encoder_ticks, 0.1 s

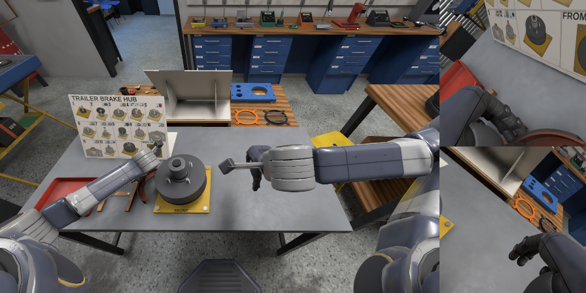R joints 38 92 -88 134 56 -93 94, 372 -100 243, 0 0 -100, 100 0 0, 76, tips 15 1 125, 24 92 125, 7 92 126, -10 40 66, -21 39 59. L joints 59 55 -101 91 18 -95 110, 471 342 34, 1 2 -100, -32 -95 -2, 3, tips 15 -36 125, 24 -54 126, 6 -54 126, -10 -40 67, -21 -39 60. Torso joints 671. Base. Head 0 50. Camera 111 0 678, 64 0 -77, 0 -100 0
2485,3100,1043,3568,2684,993,3120,76,15,1,125,24,92,125,7,92,126,-10,40,66,-21,39,59,2719,2670,900,3081,2253,969,3304,3,15,-36,125,24,-54,126,6,-54,126,-10,-40,67,-21,-39,60,671,0,0,2048,2048,2616

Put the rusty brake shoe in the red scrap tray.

2485,3100,1043,3569,2684,992,3120,76,15,1,125,24,92,125,7,92,126,-10,41,65,-21,39,59,2719,2678,913,3098,2260,951,3297,0,19,-68,111,20,-39,120,5,-42,119,-10,-40,64,-20,-39,57,671,0,0,2048,2048,2616
